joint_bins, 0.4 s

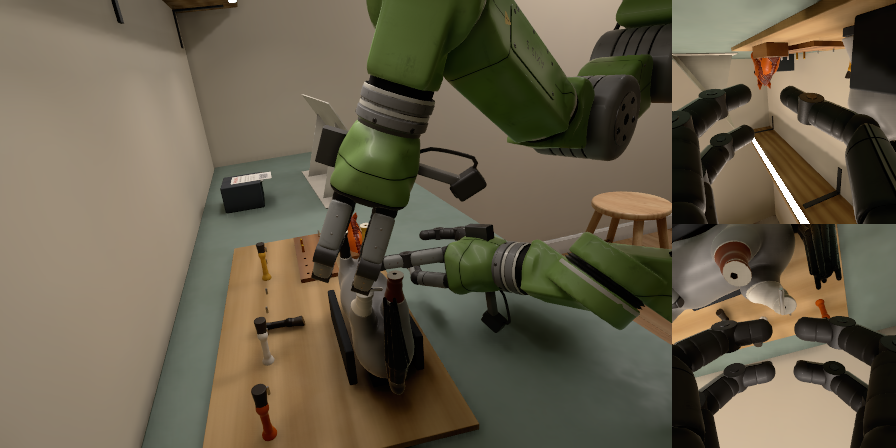R joints -19 25 39 60 110 139 77, 641 -70 164, 32 -17 -93, 48 88 0, 14, tips 18 -15 130, 18 15 131, -18 15 131, -18 -15 130. L joints -29 8 -5 96 78 -55 -144, 489 -213 80, 32 -92 -21, 95 32 6, 21, tips 18 4 145, 18 -33 147, -18 -33 146, -18 109 122. Torso joints 688. Base. Camera 733 260 359, -24 -89 -38, -94 31 -12

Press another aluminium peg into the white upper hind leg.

128 128 133 126 124 133 123 29 128 128 128 128 128 128 128 128 128 128 128 128 128 128 128 128 128 128 128 44 128 128 128 128 128 128 128 128 128 128 128 128 128 128 128 128
